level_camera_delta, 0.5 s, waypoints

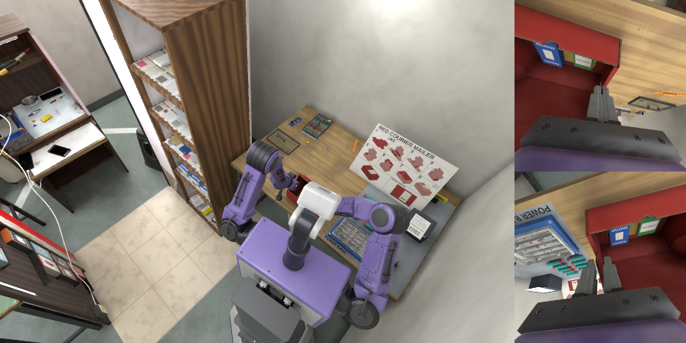R 312 1168 621, 42 82 39, -66 -2 75, 17. L 191 1181 763, 44 80 41, -74 6 68, 2. Base. Camera 1442, 0 82 58, 100 0 0

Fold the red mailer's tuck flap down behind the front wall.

R486421467488496515500 L499502501499500501499 B500500500
